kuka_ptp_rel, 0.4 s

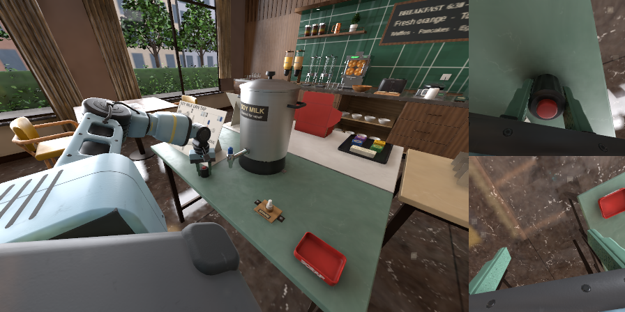R joints 155 27 -83 93 -59 109 -108, 448 -113 355, 0 0 -100, 0 100 0, 110. L joints 39 103 -33 84 106 -66 56, 366 676 17, 0 1 -100, -94 35 0, 40. Torso joints 330. Camera 184 78 474, 43 74 -51, 86 -50 0

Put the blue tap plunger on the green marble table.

R: PTP_REL {A1 0.00, A2 0.07, A3 0.01, A4 0.06, A5 0.01, A6 -0.01, A7 0.00}
L: PTP_REL {A1 0.23, A2 0.33, A3 -0.39, A4 0.25, A5 0.31, A6 0.20, A7 -0.47}
L: GRIP(62.7)
